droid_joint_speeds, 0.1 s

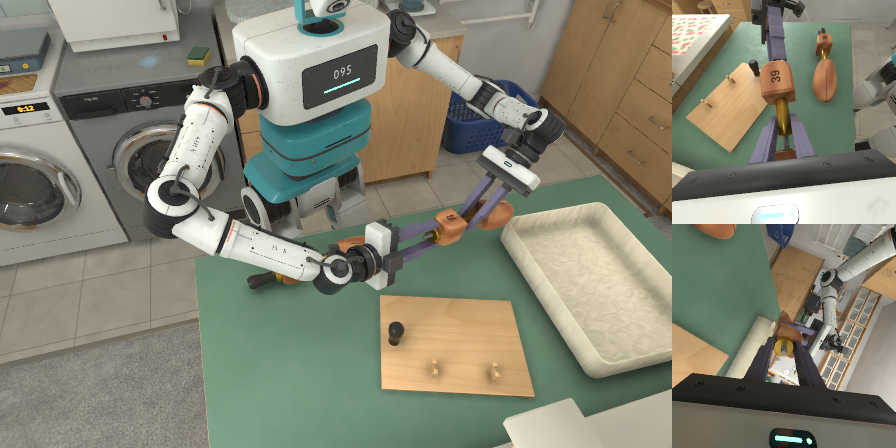R joints 85 47 -111 93 6 40 140, 480 -14 986, 3 98 -21, -27 21 94, 37. L joints 48 38 -36 94 -86 87 -52, 485 101 959, -3 -70 -71, -100 3 1, 24. Torso joints 369. Base. Camera 851 -545 1687, -54 41 -74, 60 80 0

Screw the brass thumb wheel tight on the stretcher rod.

[0.06, -0.03, -0.11, -0.02, 0.15, 0.05, 0.44, 0.79, 0.00, 0.00, 0.00, 0.00, 0.00, 0.00, 0.00, 1.00, 0.000, 0.000, 0.000, 0.00]
